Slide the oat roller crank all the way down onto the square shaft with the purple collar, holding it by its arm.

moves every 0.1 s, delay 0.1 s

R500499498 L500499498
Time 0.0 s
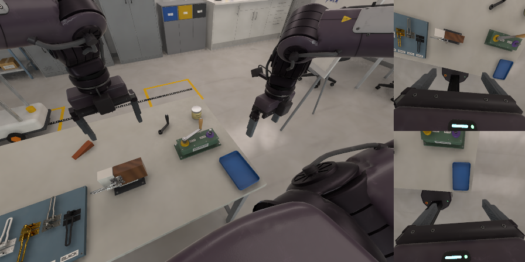C547 R558594343500600500584500555110e606507288 L451577327500600500584500555110e427502254

R495505503502501503500e500501503
R487513511505503507500e504508505
R478523521509505511500e509520511
R471531531513507513500
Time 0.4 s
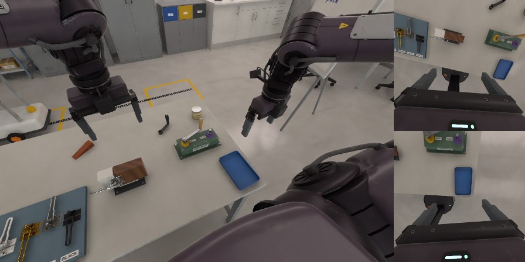C547 R555599347493600505585503552110e607509289 L451577327500600500584500555110e428502254

R467534537517508513500
R464534540520509511500
R462531540521510508500 L499500498
R463528540522510506500
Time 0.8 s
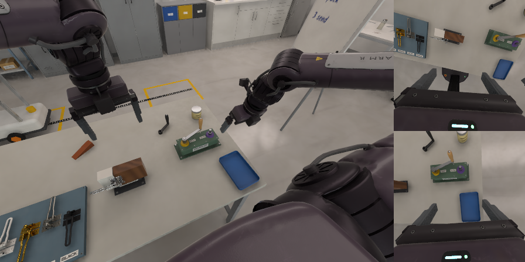C547 R540614364478593531590507543110e611523297 L451577327500600500584500555110e427502254

R463524539522511506500
R464521537522513505500
R467518534520515504500
R467516532517517504500
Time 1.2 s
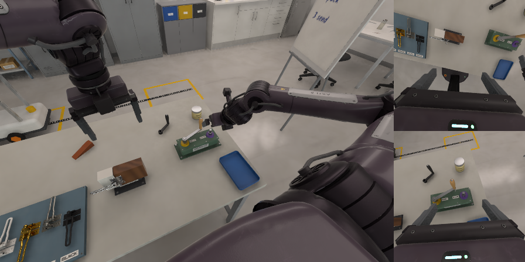C547 R524625381480576562596503528110e609552310 L451578326500600500584500555110e428502254

R466513529514520505500
R465511525507525506500
R466509520501528507500
R471506512495527507500
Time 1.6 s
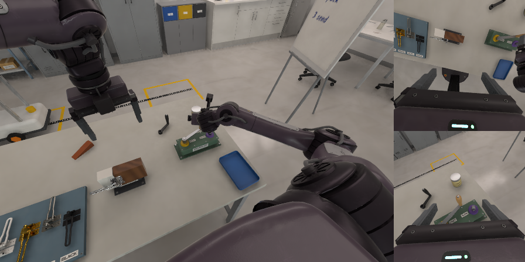C547 R509631395498565576599509495110e593586315 L451577326500600500584500555110e427502254

R479504504489526507500
R485505498484526507500
R488509493480525506500 L501499497
R490514490478523505500
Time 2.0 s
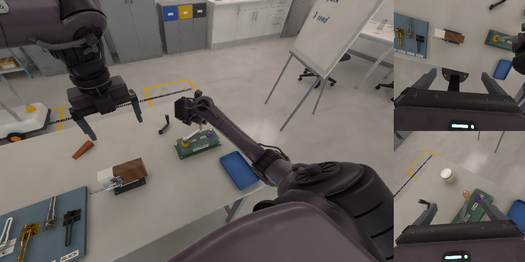C547 R501634397518579558588513454110e562607313 L451577326500600500584500555110e428502254

R492518490478520505500
R494522491483515504500
R497526493490509502500
R499524495495505501500
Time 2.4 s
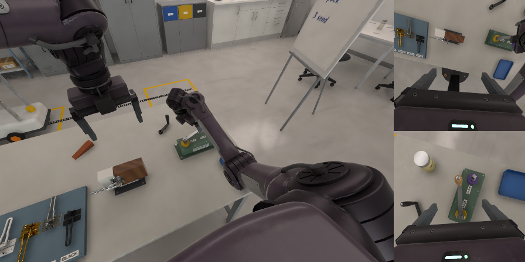C547 R498643393524593527572501430110e539609311 L452578326500600500584500555110e429502254

R500517497
R500508498
hold
R500499499
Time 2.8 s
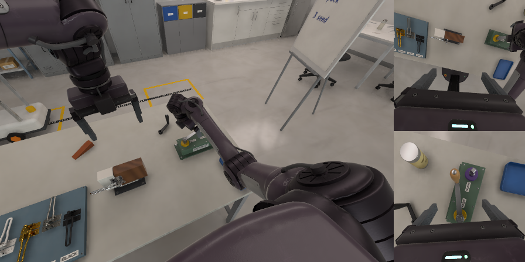C547 R498650393524594524570500428110e539609312 L452577326500600500584500555110e428502254

hold
hold
hold
R500498498
R499497497
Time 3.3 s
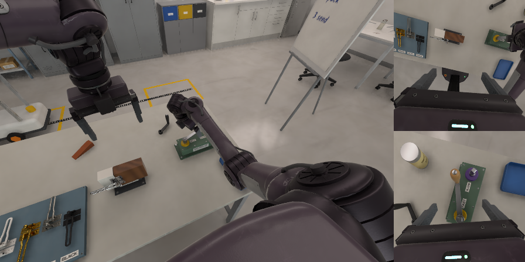C547 R498650393524594524570500428110e539609312 L452577326500600500584500555110e428502254

hold
hold
R500501498500500500460
R500510499500500500460
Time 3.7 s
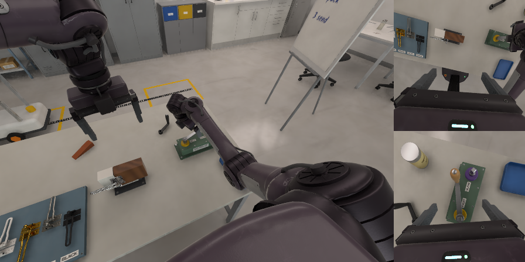C547 R498650393524594524570500428110e539609311 L452577326500600500584500555110e428502254

R500520500500500500460
R500524501
R500523501
R500518499501500500460
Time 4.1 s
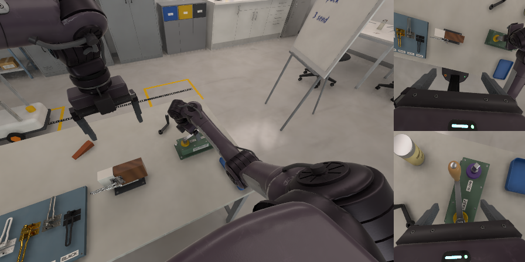C547 R498659393525594523570500428094e541608312 L452577326500600500584500555110e428502254

R500512498501500500460
R500506498500500500463
hold
hold
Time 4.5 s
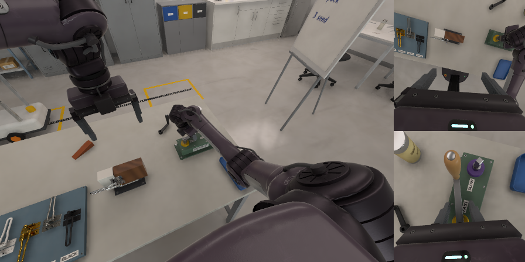C547 R498664394525594524570500428037e542608313 L452577326500600500584500555110e428502254

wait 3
R499499498500500500464
hold
hold
R500499499
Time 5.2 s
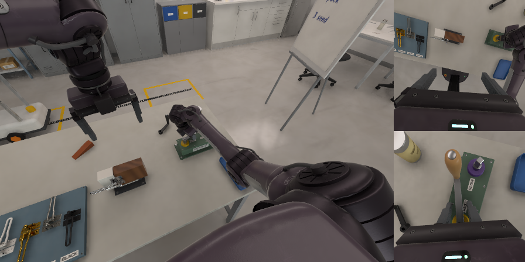C547 R498664394525594524570500428036e542608313 L452577326500600500584500555110e428502254

hold
hold
hold
hold
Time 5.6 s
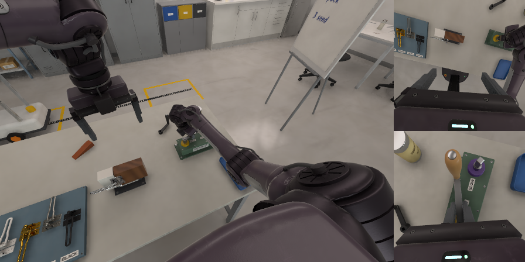C547 R498664394525594524570500428016e542608313 L452577326500600500584500555110e428502254

R500491498
R500484498
R499481498
R501481499500499500500
R508482503500496500500
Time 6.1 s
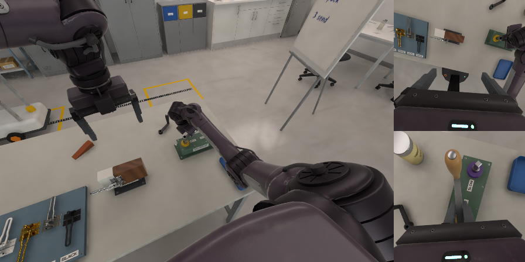C547 R498659393525594524569500428015e541608312 L452578326500600500584500555110e428502253

R516484509500492499500
R522488514499487499500
R524492516499484499500
R523496515499483499500
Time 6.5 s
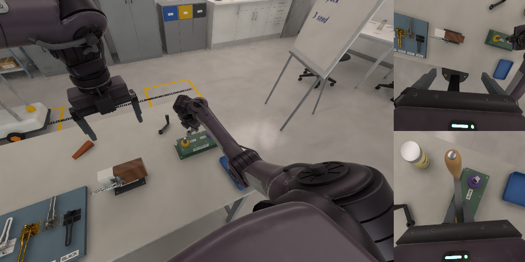C547 R504653398522594526578499437015e544608313 L452577326500600500584500555110e428502254

R521498514499483499500
R520499513499482499500
R520500513499482499500
R520502512499483500500e514487513
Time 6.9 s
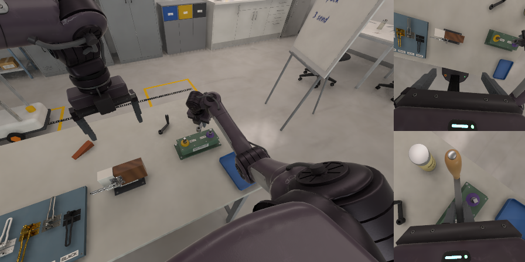C547 R513653405516594529592497460015e549606315 L451577326500600500584500555110e428502253

R518503512499484500500e514486513
R516504510499486499500
R512505506499489499500
R508505503500492500500
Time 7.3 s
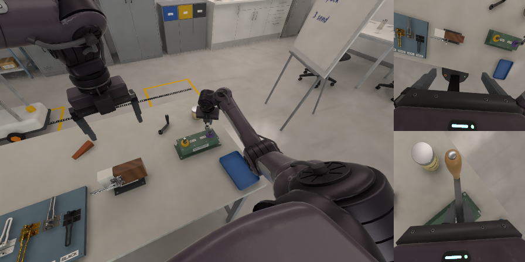C547 R521655411510595530599495484015e555602319 L451578326500600500584500555110e428502253

R505505501500495500500
hold
R501499499
hold
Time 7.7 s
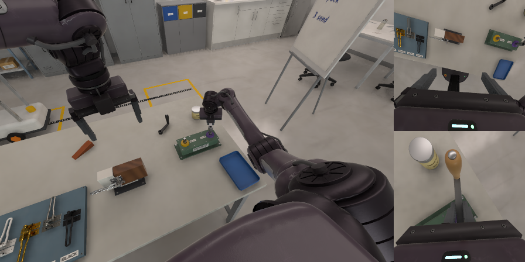C547 R524658412507595530600495492015e558601320 L451578326500600500584500555110e428502253

hold
R499500498500499500500
R499501499
R499501499
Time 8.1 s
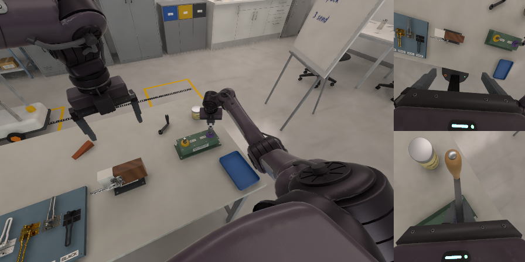C547 R524658413507595530600495493015e558601320 L451578326500600500584500555110e428502253

R499501498
R500500497
R501500496501500500500
R500499497502500501500
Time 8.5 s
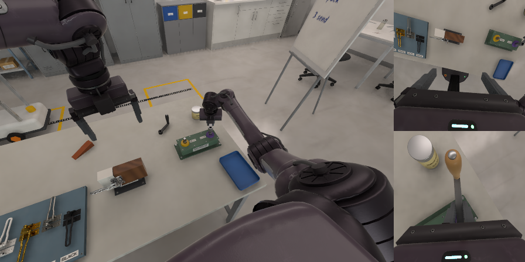C547 R524659413507595530600495493015e558601320 L451578326500600500584500555110e428502253

R500499498502500501500
R500499498501500501500
hold
hold
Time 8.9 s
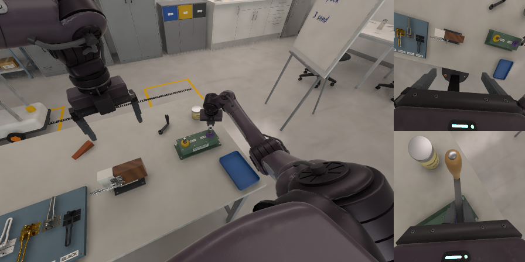C547 R524660412506595532600496493015e559602319 L451578326500600500584500555110e428502253

R500500498502500502500
R499502498504500503500
R500505498503500502500
R500506498
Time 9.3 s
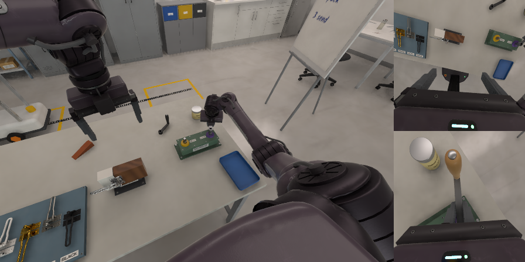C547 R524661412503594535600499493015e561603318 L451578326500600500584500555110e428502253

R500505498
R500504498
hold
hold
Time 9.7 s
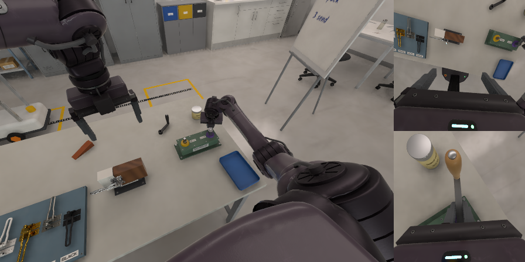C547 R524664413503594535600499493016e562603317 L451578326500600500584500555110e428502253

hold
R499499498500500500540
R499499498500500500540
R500499498501500500540
R500499498501500500540
R500499498500500500532
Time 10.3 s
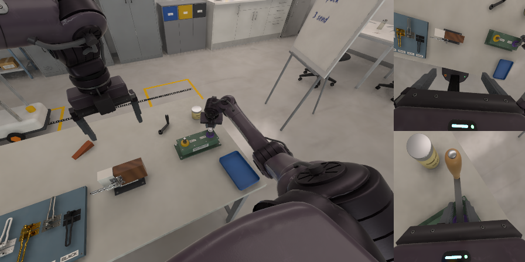C547 R524664412503594535600499493035e562603317 L451578326500600500584500555110e428502254

hold
hold
hold
hold
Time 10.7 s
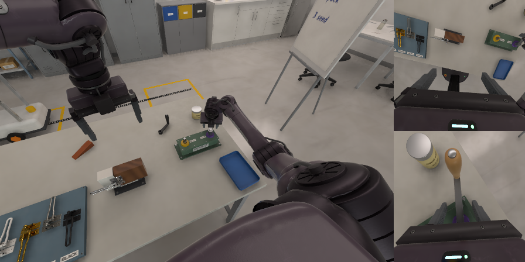C547 R524664412503594535600500493060e562603317 L451578326500600500584500555110e428502253

hold
R500491498
R500478498
R499464499
R499454499
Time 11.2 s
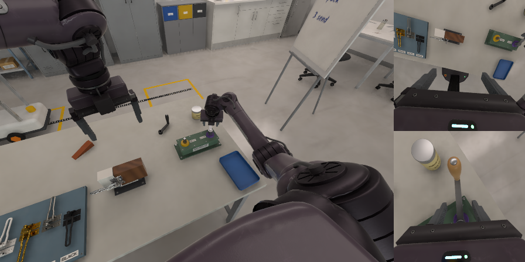C547 R524658412503594535600500493060e562603317 L451578326500600500584500555110e428502253

R500453498
R499459498
R499468498
R500478498
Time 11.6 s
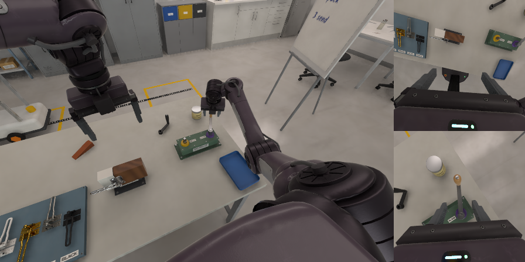C547 R524640413503593535600500493060e555602320 L451578326500600500584500555110e428502254

R500487498
hold
R500497498
hold
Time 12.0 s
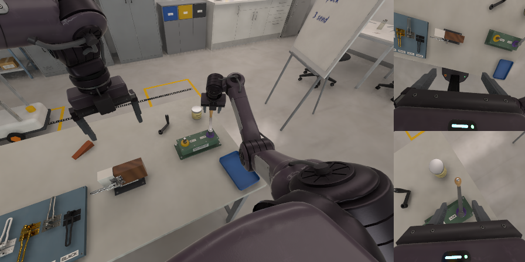C547 R524635413503594535600500493060e551601321 L451578326500600500584500555110e428502253

hold
hold
hold
R499498497
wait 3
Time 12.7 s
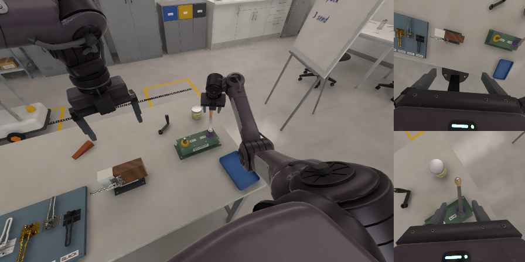C547 R524635412503594535600500493060e550601321 L451578326500600500584500555110e428502253

hold
hold
hold
hold
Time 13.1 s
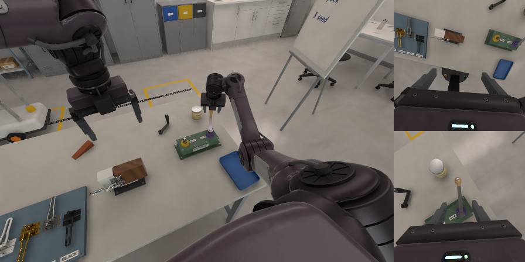C547 R524635412503594535600500493060e550601321 L451578326500600500584500555110e428502253

hold
hold
hold
hold
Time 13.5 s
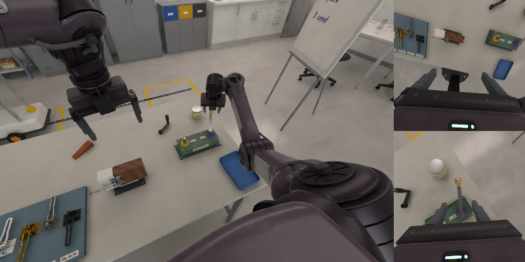C547 R524635412503594535600500493060e550601321 L451578326500600500584500555110e428502253

done
